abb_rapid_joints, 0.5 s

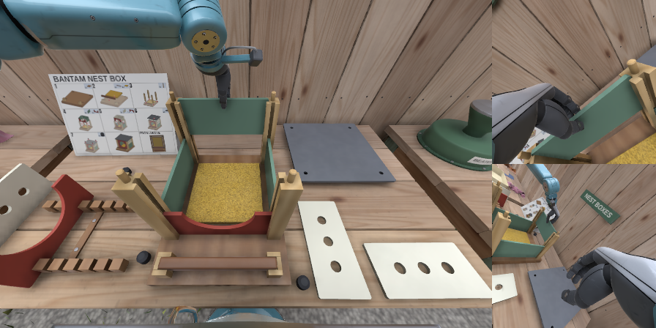R joints 125 99 -71 114 118 -82 -10, 356 -400 370, 21 14 -97, 80 55 25, 23, tips 15 28 124, 24 66 126, 6 66 126. L joints 126 19 -106 90 76 -73 78, 588 61 266, 6 1 -100, -100 -7 -6, 3, tips 15 -38 124, 24 -55 125, 6 -57 125. Torso joints 291. Base. Head 0 48. Camera 153 0 494, 67 0 -74, 0 -100 0
T_ROB_R: MoveAbsJ [124.8,99.3,-70.9,114.3,118.0,-82.3,-9.6], vmax, fine, tool0;
T_ROB_R: g_MoveTo 22.7;
T_ROB_R: Set_thumb [14.7,28.0,124.2];
T_ROB_R: Set_index [24.0,65.5,125.6];
T_ROB_R: Set_middle [6.5,65.9,125.7];
T_ROB_L: MoveAbsJ [125.6,18.6,-105.9,89.7,76.4,-73.2,77.9], vmax, fine, tool0;
T_ROB_L: g_MoveTo 3.3;
T_ROB_L: Set_thumb [14.7,-37.9,123.8];
T_ROB_L: Set_index [24.0,-55.5,125.1];
T_ROB_L: Set_middle [6.2,-57.0,124.6];
Set_torso [290.7];
Set_base [0.0,0.0,0.0];
Set_head [0.0,48.0];

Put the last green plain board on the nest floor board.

T_ROB_R: MoveAbsJ [124.7,99.6,-71.2,114.6,118.0,-82.0,-9.8], vmax, fine, tool0;
T_ROB_R: g_MoveTo 22.9;
T_ROB_R: Set_thumb [14.8,27.3,124.2];
T_ROB_R: Set_index [24.0,65.4,125.6];
T_ROB_L: MoveAbsJ [117.3,18.6,-111.0,93.4,66.5,-67.7,86.1], vmax, fine, tool0;
T_ROB_L: g_MoveTo 0.0;
T_ROB_L: Set_thumb [17.9,-60.3,113.9];
T_ROB_L: Set_index [21.0,-41.5,119.1];
T_ROB_L: Set_middle [5.2,-47.0,119.9];
Set_torso [292.8];
